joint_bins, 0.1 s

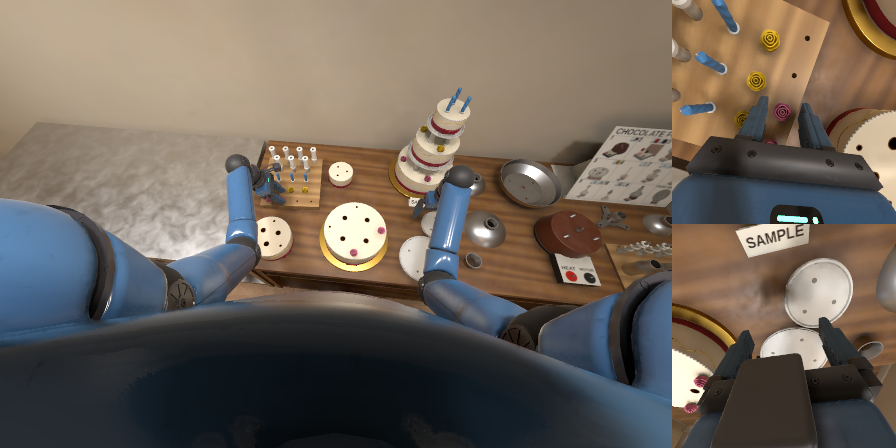R joints 11 15 93 0 -108 -11, 515 -300 110, 0 0 -100, 0 -100 0, 94. L joints 20 22 71 26 -95 87, 563 283 70, 10 -43 -90, -97 -24 0, 44. Torso joints 710. Base. Camera 91 7 854, 42 5 -90, 11 -99 0

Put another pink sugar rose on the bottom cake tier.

128 128 128 128 128 128 255 128 129 123 128 132 126 118 128 128 128 128
